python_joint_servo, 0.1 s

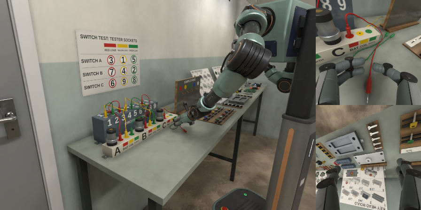R joints -3 11 138 1 -110 -92, 428 -292 223, 42 -15 -89, -6 98 -19, 126, tips 0 -75 146, 12 74 147, -12 74 147. L joints -54 49 108 52 7 79, 319 377 45, 79 -22 -57, -22 -97 7, 15, tips 0 16 129, 12 -15 130, -12 -16 131. Torso joints 822. Base. Camera -403 1020 420, 80 -54 -28, -56 -83 1
right.servo_j([-0.051, 0.186, 2.406, 0.012, -1.920, -1.612])
right.gripper.move(0.126)
right.move_thumb(0.000, -0.075, 0.146)
right.move_index(0.012, 0.074, 0.147)
right.move_middle(-0.012, 0.074, 0.147)
left.servo_j([-0.949, 0.850, 1.881, 0.907, 0.120, 1.386])
left.gripper.move(0.015)
left.move_thumb(0.000, 0.016, 0.129)
left.move_index(0.012, -0.015, 0.130)
left.move_middle(-0.012, -0.016, 0.131)
torso.move(0.822)
base.move(0.000, 0.000, 0.000)

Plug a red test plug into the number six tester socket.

right.servo_j([-0.050, 0.185, 2.404, 0.011, -1.921, -1.613])
left.servo_j([-0.911, 0.994, 1.929, 0.863, -0.119, 1.549])
left.gripper.move(0.014)
left.move_thumb(0.000, 0.017, 0.130)
